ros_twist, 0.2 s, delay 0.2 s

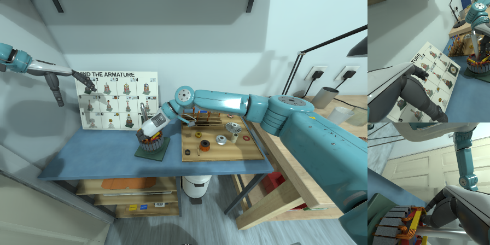R 522 67 941, 36 52 -78, -67 72 17, 4, tips 15 33 124, 15 61 125, 6 43 70. L 667 290 1067, -5 -14 -99, -68 73 -7, 96, tips 15 12 123, 21 -106 124, 4 -106 125. Base. Head -12 42. Camera 177 -17 1302, 73 -15 -67, -21 -98 0

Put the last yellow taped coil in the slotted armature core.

right_twist: {linear: {x: -0.015, y: -0.033, z: 0.059}, angular: {x: -0.02, y: 0.00, z: -0.02}}
right_gripper: {position: 0.004}
right_thumb: {thumb_x: 0.000, thumb_y: 0.000, thumb_z: 0.000}
right_index: {index_x: 0.000, index_y: 0.000, index_z: 0.000}
right_middle: {middle_x: 0.000, middle_y: 0.000, middle_z: 0.005}
left_twist: {linear: {x: 0.000, y: 0.000, z: 0.000}, angular: {x: 0.00, y: 0.00, z: 0.00}}
left_gripper: {position: 0.096}
left_thumb: {thumb_x: 0.000, thumb_y: 0.000, thumb_z: 0.000}
left_index: {index_x: 0.000, index_y: 0.000, index_z: 0.000}
left_middle: {middle_x: 0.000, middle_y: 0.000, middle_z: 0.000}
cmd_vel: {linear: {x: 0.000, y: 0.000}, angular: {z: 0.00}}
head: {pan: 0.00, tilt: 0.00}
